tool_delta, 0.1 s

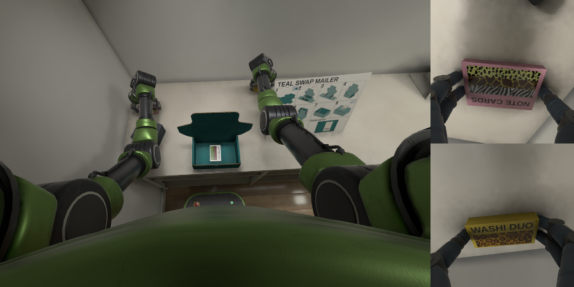R 272 774 686, -1 96 28, -100 -1 0, 90, tips 0 -53 146, 12 54 146, -12 54 146. L -378 777 536, -2 99 14, -97 1 -24, 105, tips 0 60 146, 12 -64 146, -12 -60 147. Base. Camera 793, 0 92 38, 100 0 0

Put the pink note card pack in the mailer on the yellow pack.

R501500502501500500486t500509501i500489501m500492500 L500501501499500500485t500501500i500506501m500499500 B500500500
